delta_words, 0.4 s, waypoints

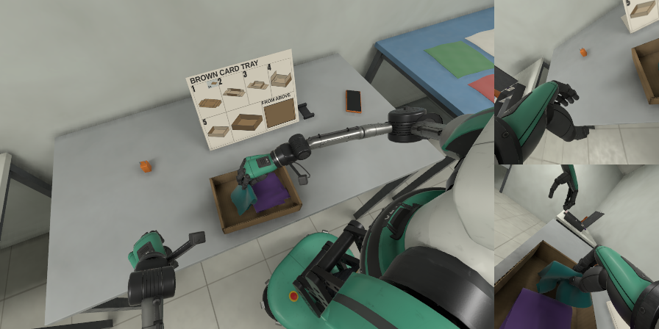R -33 701 338, -43 89 -12, -86 -45 -25, 0, tips 15 38 125, 21 52 126, 4 52 126, -13 47 122, -28 49 109. L -234 620 110, 1 100 0, 69 -1 -73, 60, tips 15 -9 124, 21 -84 125, 4 -84 125, -13 -85 122, -28 -87 109. Base. Camera 1601, -3 86 51, 100 4 0

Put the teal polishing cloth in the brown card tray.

R right 52 down 22 away 16 tipaway 0t502527490i499484493m501494497r500500499l500501500 L right 0 open 1t500500500i500499500m500500500r500499500l500500500 B500500500
